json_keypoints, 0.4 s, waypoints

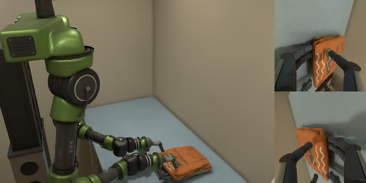R 484 -106 862, 71 2 -71, -71 -3 -71, 43, tips 0 -31 145, 12 29 147, -12 29 147. L 479 35 862, 70 1 -71, 71 1 70, 42, tips 0 31 146, 12 -29 147, -12 -29 147. Base. Camera 43 -937 1693, 29 87 -39, 94 -33 -3
{"right": {"points": [399.5, -108.1, 946.7, 506.6, -105.3, 884.3, 462.3, -106.9, 839.7], "thumb": [0.0, -30.5, 145.5], "index": [11.5, 29.3, 146.5], "middle": [-11.5, 29.5, 146.7]}, "left": {"points": [394.7, 33.9, 946.9, 501.4, 35.6, 883.7, 457.1, 34.9, 839.8], "thumb": [0.0, 30.5, 145.8], "index": [11.5, -28.8, 147.0], "middle": [-11.5, -29.1, 146.6]}, "base": [0.0, 0.0, 0.000]}

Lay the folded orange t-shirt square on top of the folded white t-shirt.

{"right": {"points": [396.9, -108.9, 953.1, 507.2, -106.0, 893.0, 453.7, -107.9, 841.0], "thumb": [0.0, -36.4, 145.5], "index": [11.5, 35.4, 146.5], "middle": [-11.5, 35.5, 146.7]}, "left": {"points": [391.6, 34.0, 951.8, 501.7, 35.7, 891.4, 448.6, 34.8, 839.9], "thumb": [0.0, 36.3, 145.8], "index": [11.5, -35.8, 147.0], "middle": [-11.5, -35.1, 146.6]}, "base": [0.2, 0.0, 0.000]}
